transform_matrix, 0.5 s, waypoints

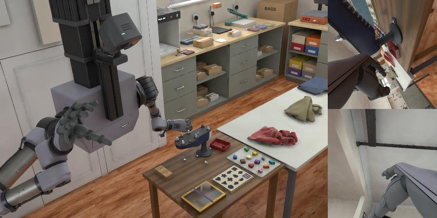R 429 -272 830, 91 40 9, 0 -23 97, 96, tips 15 -12 123, 26 105 124, 5 106 125, -16 106 122, -40 102 103. L -174 749 137, -11 97 -23, -99 -10 4, 16, tips 15 -25 125, 22 -68 126, 5 -44 75, -11 -40 66, -27 -38 60. Base. Camera 1056 -659 1232, -64 62 -46, 72 69 -7
right matrix: -0.406 0.000 0.914 0.429 0.889 -0.229 0.396 -0.272 0.209 0.973 0.093 0.830; gripper: 0.096; thumb: 0.015 -0.012 0.123; index: 0.026 0.105 0.124; middle: 0.005 0.106 0.125; ring: -0.016 0.106 0.122; little: -0.040 0.102 0.103
left matrix: -0.018 -0.994 -0.109 -0.174 -0.235 -0.102 0.967 0.749 -0.972 0.043 -0.232 0.137; gripper: 0.016; thumb: 0.015 -0.025 0.125; index: 0.022 -0.068 0.126; middle: 0.005 -0.044 0.075; ring: -0.011 -0.040 0.066; little: -0.027 -0.038 0.060
base: 0.000 0.000 0.000

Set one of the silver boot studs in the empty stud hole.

right matrix: -0.406 0.000 0.914 0.429 0.889 -0.231 0.395 -0.272 0.211 0.973 0.094 0.830
left matrix: -0.142 -0.951 0.273 -0.115 -0.612 0.301 0.732 0.576 -0.778 -0.063 -0.625 0.043; gripper: 0.015; thumb: 0.015 -0.025 0.124; index: 0.022 -0.067 0.126; middle: 0.005 -0.043 0.074
